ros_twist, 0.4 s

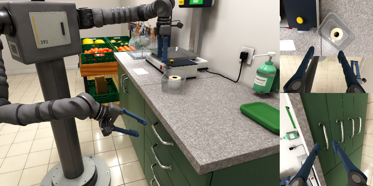R 629 30 88, 47 69 -55, -31 -45 -84, 46. L 520 355 307, 0 0 -100, 75 -66 0, 90. Camera 1037 -450 544, -58 70 -42, 77 64 -1

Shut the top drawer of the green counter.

finished: true
